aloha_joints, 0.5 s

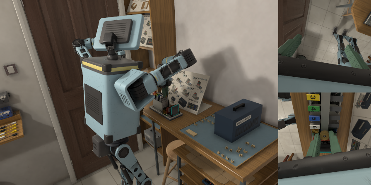R joints 119 14 -116 102 -76 66 162, 402 -29 158, 0 0 -100, 99 16 0, 23. L joints 13 118 11 119 121 -88 31, 312 410 348, 0 0 -100, 0 -100 0, 110. Torso joints 508. Base. Camera -553 -1092 791, 52 76 -39, 80 -60 -12
[0.226, 2.052, 0.191, 2.079, 2.107, -1.538, 0.534, 1.00, 2.069, 0.243, -2.025, 1.787, -1.318, 1.152, 2.827, 0.21, 0.508, 0.000, 0.000, 0.000]

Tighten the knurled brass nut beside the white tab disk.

[0.226, 2.052, 0.191, 2.079, 2.108, -1.538, 0.534, 1.00, 2.069, 0.246, -2.025, 1.790, -1.319, 1.151, 2.829, 0.34, 0.508, 0.000, 0.000, 0.000]
